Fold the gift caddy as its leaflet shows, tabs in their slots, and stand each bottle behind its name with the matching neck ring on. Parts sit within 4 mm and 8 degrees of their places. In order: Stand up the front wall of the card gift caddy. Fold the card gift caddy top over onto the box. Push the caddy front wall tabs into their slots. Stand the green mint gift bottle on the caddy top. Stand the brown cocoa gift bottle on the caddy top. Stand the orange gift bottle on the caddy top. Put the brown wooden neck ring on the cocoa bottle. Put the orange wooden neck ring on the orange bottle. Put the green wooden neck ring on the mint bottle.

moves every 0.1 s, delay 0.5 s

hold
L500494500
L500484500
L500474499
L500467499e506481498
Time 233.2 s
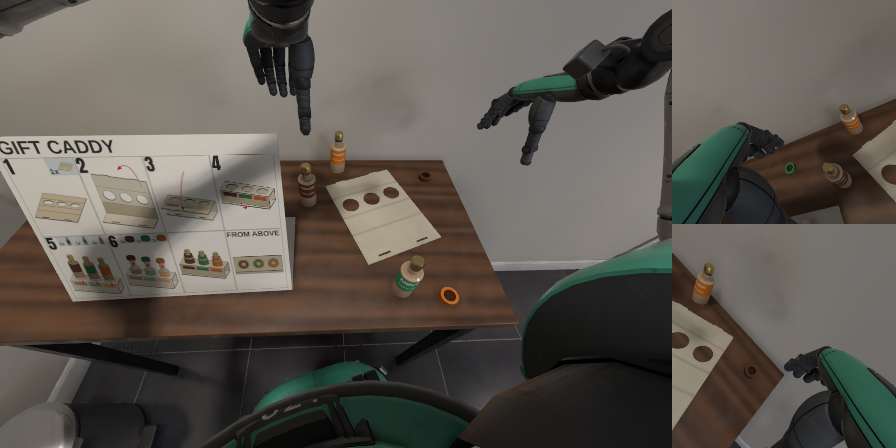C553 R582566351500600499472501596096t515488623i521606624m504606625r487607622l472604602e607573269 L486548343500600500528500404096t515512623i521394624m504394625r487393622l472396602e418518280

L500469499e506478496
L500477500e503480495
L500489500e502488497
L500495500
hold
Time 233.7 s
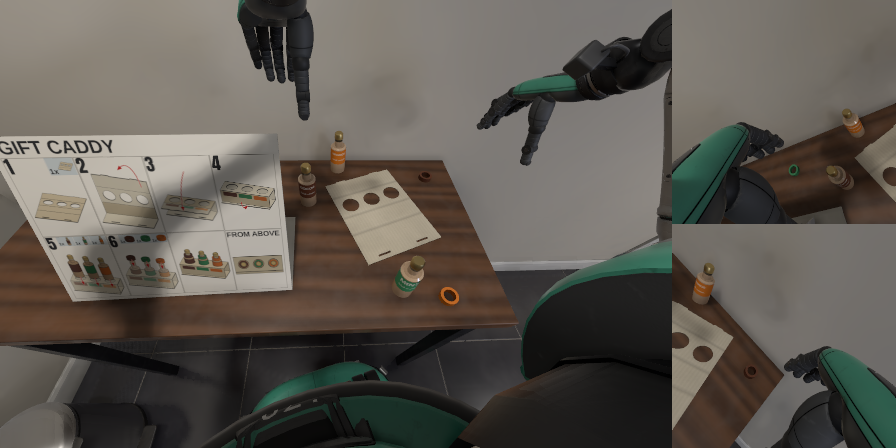C553 R582566351500600499472501596096t515488623i521606624m504606625r487607622l472604602e607573269 L486542343500600500528500404096t515512623i521394624m504394625r487393622l472396602e419516280

hold
Lt504500500i500497499m500496500r500497499l500501500
Lt517492501i501493497m500486496r498486495l500509505
Lt516487502i502494498m500486496r498486494l497512506
Lt513485501i502494498m500486495r498487494l496513505
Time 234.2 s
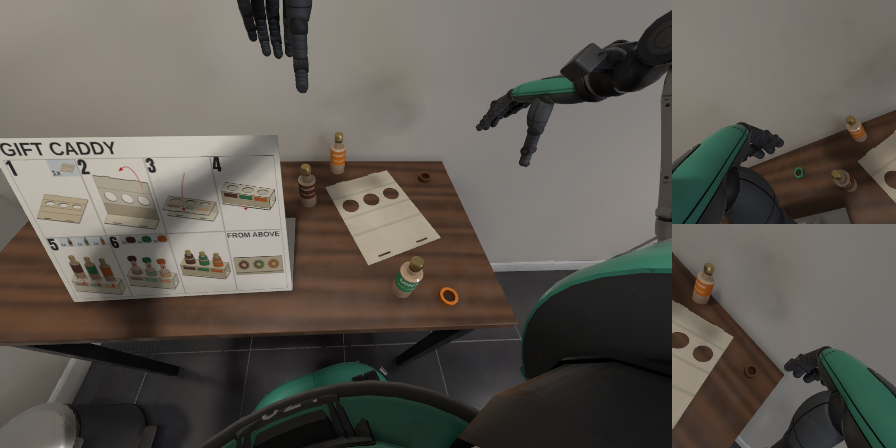C553 R582567351500600499472501596096t515488623i521606624m504606625r487607622l472604602e607574269 L486533343500600500528500404096t515512623i521394624m504394625r487393622l472396602e420509278

Lt508486499i501494497m500486494r498487492l497513505
Lt507489499i501494497m500487494r499489493l498513504
Lt506493498i501494497m500490495r499491494l499513503
Lt506496499i501494497m500493497l500513502
Lt506498498i500494496m500494497l502513501
Lt507500498i500495496m500495497l504512500
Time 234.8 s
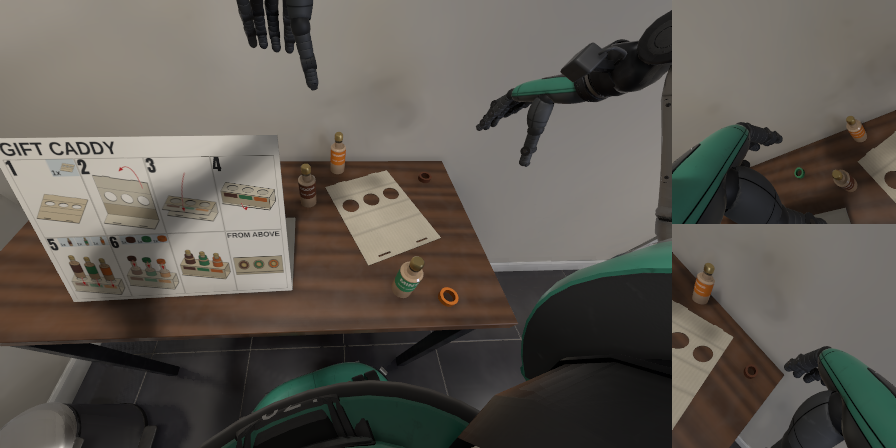C553 R582567351500600499472501596096t515488623i521606624m504606625r487607622l472604602e607574269 L486533343500600500528500404096t531501625i523388622m504379621r486379616l470408608e420509278

Lt508500498i500495496m500495497l504512499
Lt508500498l505512498
Lt508500498i501494497m500497499l505511498
Lt508499497i501494496m500497498l505511497
Ri499500500m500493500r500499500 Lt508499497i501495496l504511496
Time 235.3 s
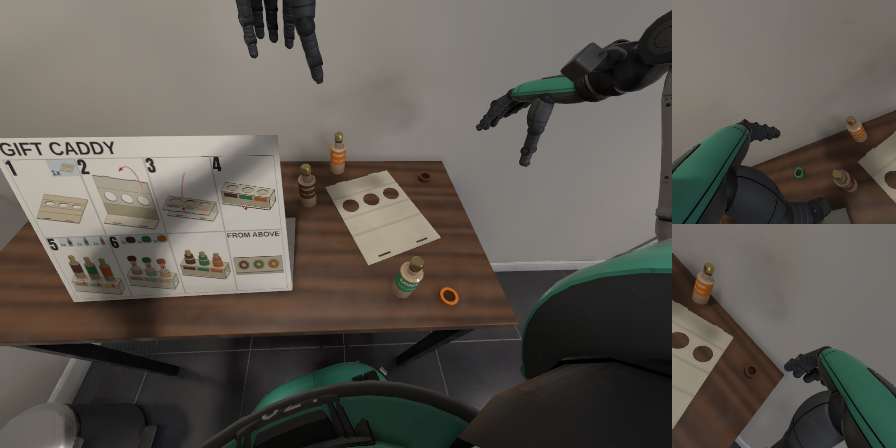C553 R582567351500600499472501596096t515488623i521606624m504606625r487607622l472604602e607574269 L486533343500600500528500404096t542489623i524381618m504363614r484366608l468429613e420509278

Ri497500500m500467494r500480501l501492504 Lt507499497i501493495l504511496
Ri495500500m501444473r501448487l503463506 Lt507499497i501492493l504510495
Ri495500500m502449457r502437457l507439486 Lt507499497i500492494l503508496
Rm501472460r502458447l506446460 Lt507499497i500495496l502504497
Rm501492479r502486460l505473456 Lt507499497l501503498
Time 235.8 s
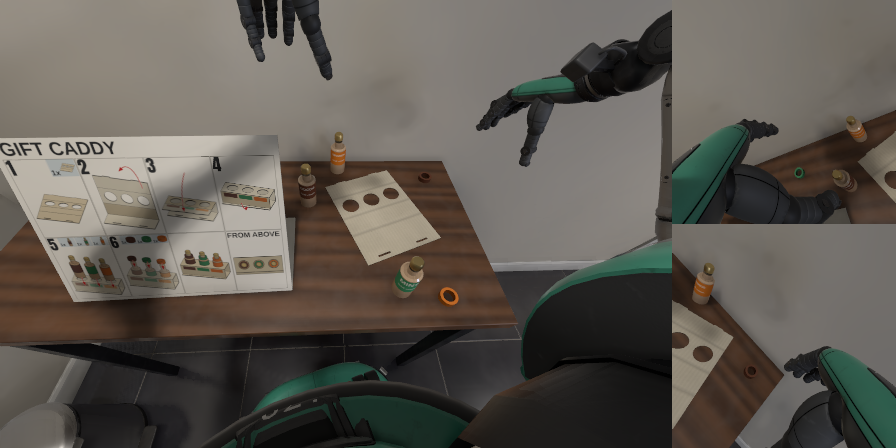C553 R582567351500600499472501596096t515488623i521606624m504606625r487607622l472604602e607574269 L486533343500600500528500404096t554489619i524376615m504356611r484366608l476448611e420509278

Rm501498493r501499487l501496474 Lt507499496l501502498
Rm500499494r500500498l500500491 Lt507499496i500501500l500502498
Rm500500495r500500498 Lt507499496i500501501l500501498
Rl500500498 Lt507499496l501501498
Rl500500498 Lt508498495l501501498 B497507506
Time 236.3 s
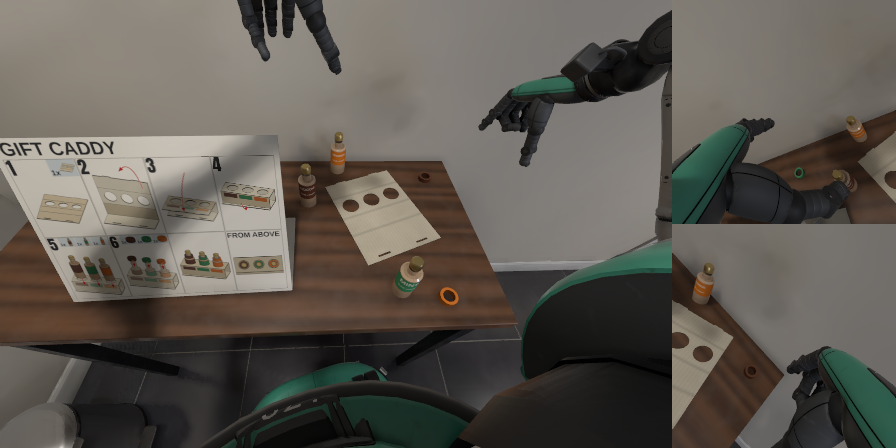C553 R582567351500600499472501596072t515488623i516605624m505545585r489541583l478543590e607574269 L486533343500600500528500404096t566487614i525366608m504355609r484366608l481462604e420509278

Rr500500499 Lt511496491l503499499 B492518515
Rr500500499l500500498 Lt513495489i500500499l504497500 B486530524
Lt513495487i500499499l504497500 B482538530
Lt512495487i500500499l504496500 B481541532
Lt511494486 B482537530
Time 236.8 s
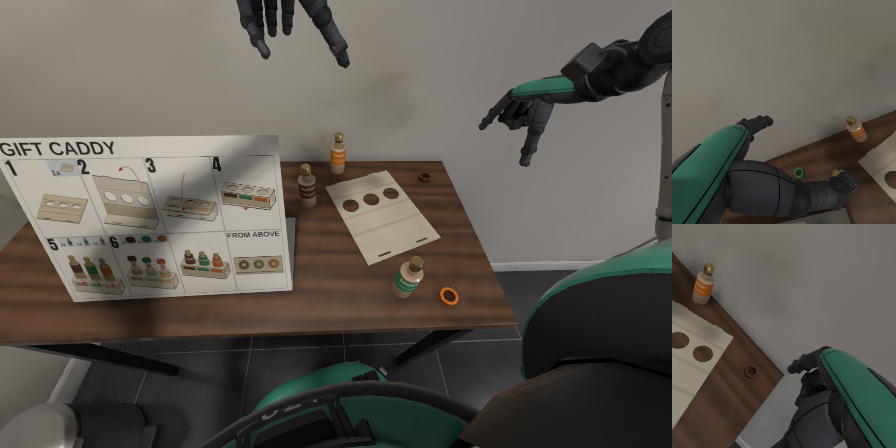C553 R582567351500600499472501596072t515488623i515605624m506544574r490540568l479538563e607574269 L486533343500600500528500404096t577485608i525365606m504355609r484366608l481468599e420509278

Lt510493486l504496500 B486529524
Lt509493486l504497500 B492517514
Lt507494487i500500501l504497500
Lt505494489l504497499
Lt504495490i500500501
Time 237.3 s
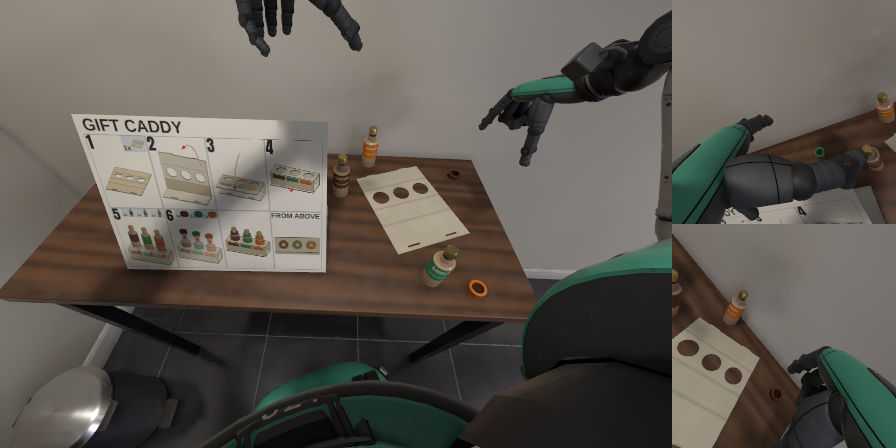C553 R582567351500600499472501596072t515488623i515605624m506544574r490540566l478538560e607574269 L486533343500600500528500404096t596479592i525365606m504355609r484366608l481471596e421509279

Lt503495491l504497499
Lt503496492l504497499
Lt502496493i500499498l504497499
Lt502497494l504497499
Lt501497494i500497497l504498499
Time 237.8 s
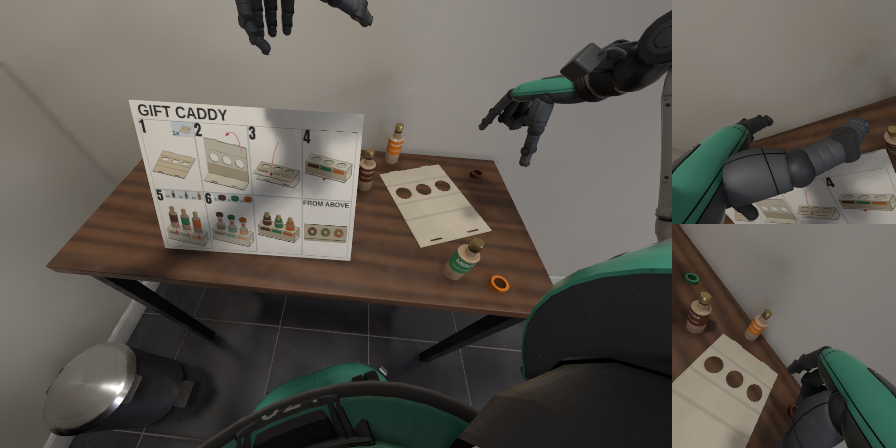C553 R582567351500600499472501596072t515488623i515605624m506544574r490540566l478538560e607574269 L486533343500600500528500404094t609469571i525365606m504355609r484366608l482472593e420509278

Lt501498495l504498498
Lt501498496
Ll503497499
Lt501499497l503497499
Lt501500497l503498499
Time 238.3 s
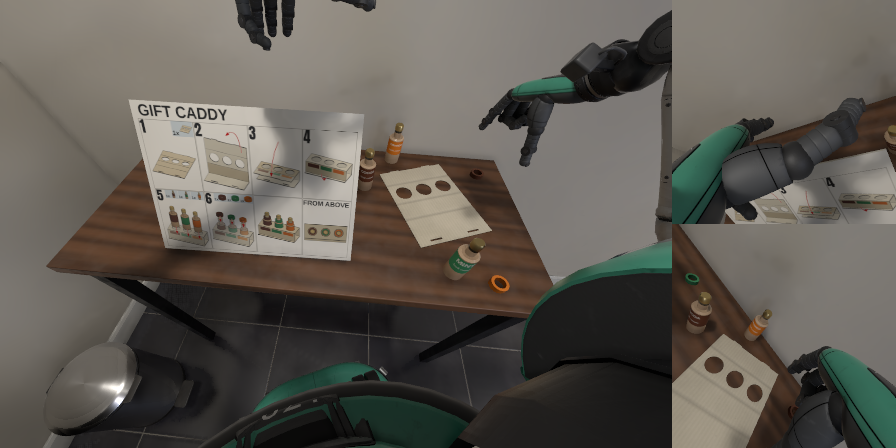C553 R582567351500600499472501596072t515488623i515605624m506544574r490540566l478538560e607574269 L486533343500600500528500404087t613462558i525367608m504355609r484366608l484472589e421509279

Ll503498498
Lt500499498l503498498
Lt500498498l503498498
Ll503498498
Lt500499498l503498498
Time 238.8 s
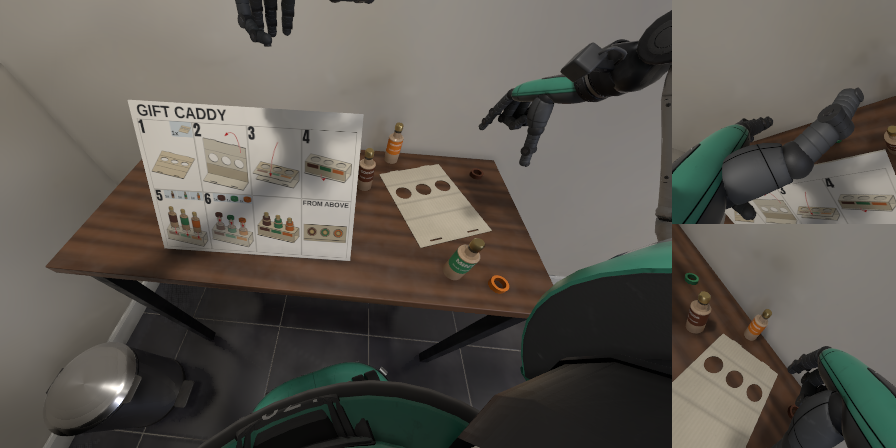C553 R582567351500600499472501596072t515488623i515605624m506544574r490540566l478538560e607574269 L486533343500600500528500404085t615459551i525365606m504355609r484366608l485473585e421509279

Lt500499498l502498498
Lt500499498l502498498
Lt500499498l502498498
Ll502498498
Ll502498498
R499501500500498500500t500505502i500489502 L505500498500502500500l502498498
R498503502500496500500t500511502i500483500 L515500494501505500500l502498498
R495506504500492500500t500511501i500484496 L529500489501509500500l502498498
R492509505500487500500t500511500i500488490 L542499485501513499500l501498498
R491512507500483500500t500509496i501489484 L550499482501516499500t500499499l501498498
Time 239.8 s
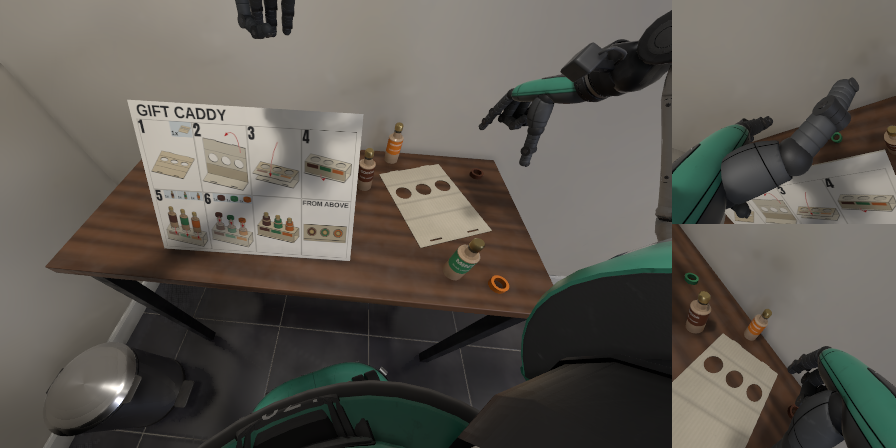C553 R582567351500600499472501596072t515488623i515605624m506544574r490540566l478538560e607574269 L486533343500600500528500404082t616456545i525364606m504355609r484366608l487472576e420509278

R490514508500481500500t500510489i501490487 L554500481502517499500l501498498
R489514508501480500500t500512483i501490493 L555500480502517499500t501500500l501498497e526494504
R489514508501480500500t500510486i500497498 L555500480502517499500t500501501e526484499
R489514508500481501500t501511492i501495500 L554499479502517499500t499500500l501498497e525475494
R489514508500481501500t499501500i500497499 L554499479502517499500t500500499e527471490
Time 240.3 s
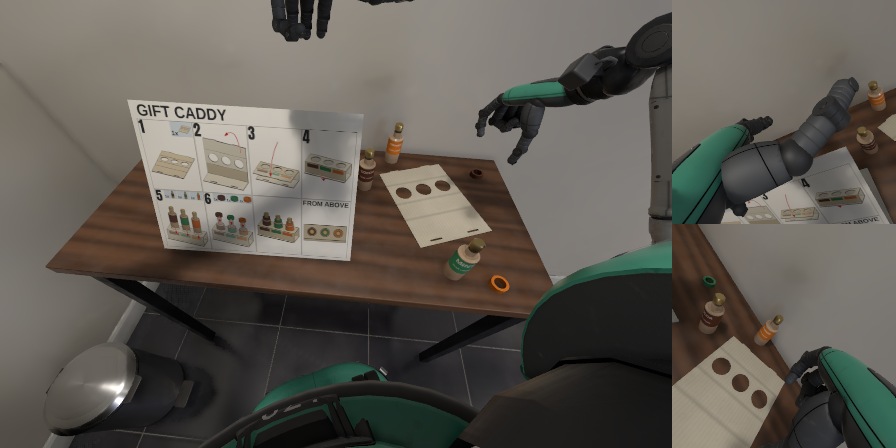C553 R580570353500600499458501591047t515502625i515583618m506544574r490540566l478538560e606574269 L499533338501600501514501401082t616456545i525364606m504355609r484366608l487471572e425509280

R488514508500480500500t500507499i501490497m500500498r500500498l501501498 L553502480502518499500t500500499l501498498e526472488
R488515508501480500500t501503499i500499500m501500500r499500500l500501499 L550509482502519499500l500498498e526477488
R489513508501481500500t501501498m500500501r500500501 L539520486502519498500t500500501l500498498e517489494
R489514508500481501500t501500499i500503501m500500501r500500501l500500501 L524537492502519498500l500498498e503507504
R489514509500480500500t500501500i500502501 L511549496502519498500l500498497e493519511
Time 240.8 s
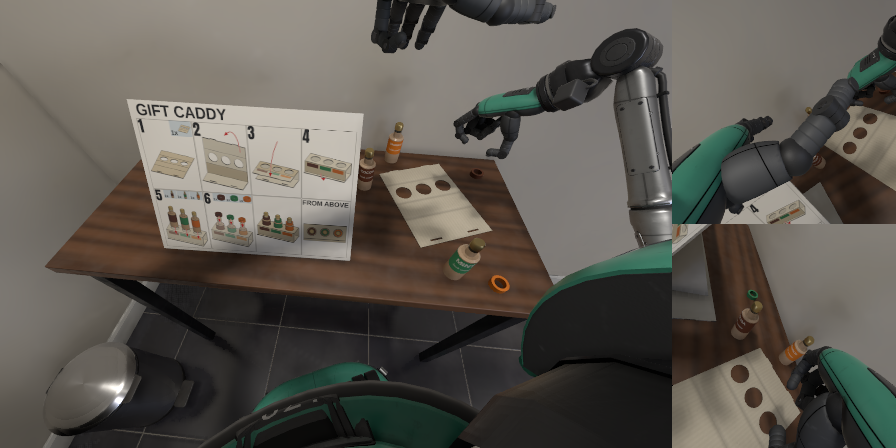C553 R574578357500600499430501571024t516519607i517572608m506544574r490540566l478538560e606573273 L527533327502600504483504401082t615456545i525364606m504355609r484366608l487470567e438503281

R488514509500480500500i500501500 L503556500502518499500e487528514
R488514508501481500500 L499558501501517499500l500498497e483544518
R488514508501481500500e492500509 L499559500501517499500e483559519
R489514508500480500500e484498519 L499559500501517499500t500500501l500498498e484567516
R490514508500480500500 L499559500502517499500l500498498e486570509
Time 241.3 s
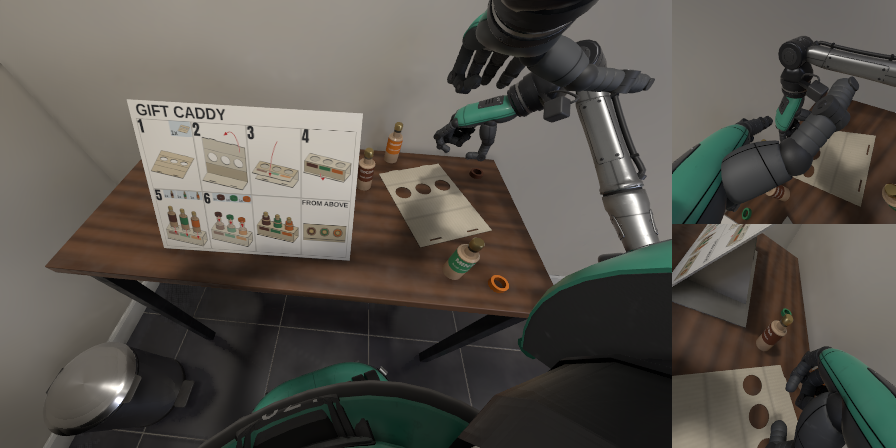C553 R568585362500600499409500542020t517521606i517570607m506544574r490540566l478539559e603570280 L547544320505600506452508413082t616456545i525364606m504355609r484366608l486467564e448496278

R490513508500480500500 L499558500502517499500t500500499e489570502
R491514506500481500500 L499559499502517499500l499498498e492569496
R491513506500482500500 L499556500502517499500t500500499l499498498e495560491
R492514506500484500500 L499552500501515499500t500500501i500499499e498550488
R493520505501488500500 L500547500501511499500l499498498e501538489
